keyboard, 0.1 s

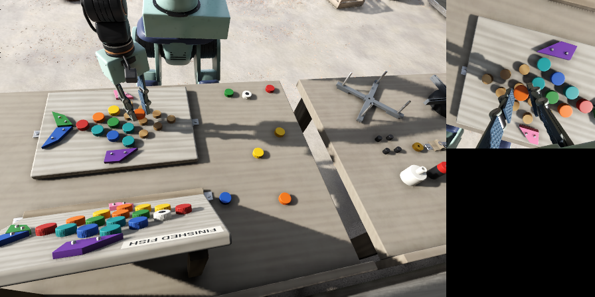R -167 562 481, 9 99 -9, -75 1 -66, 30. Base. Camera 639, 11 83 55, 99 -13 0

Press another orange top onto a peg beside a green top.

> a11 f3 w6 x30
